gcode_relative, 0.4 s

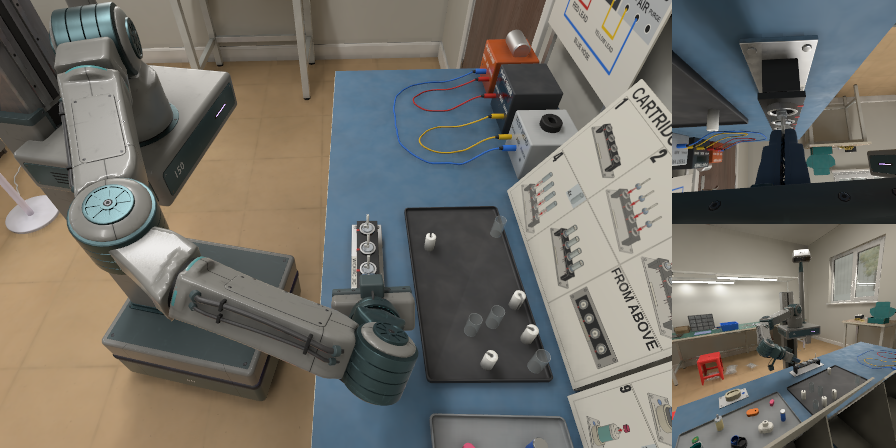R 565 -212 78, -18 81 -56, -97 -23 -2, 1. Base. Camera 617 -579 652, -18 63 -76, 97 22 -4

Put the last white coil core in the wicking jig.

G91 G1 X0.1 Y0.0 Z-0.8 A0.3 B0.0 C7.2 S0.0
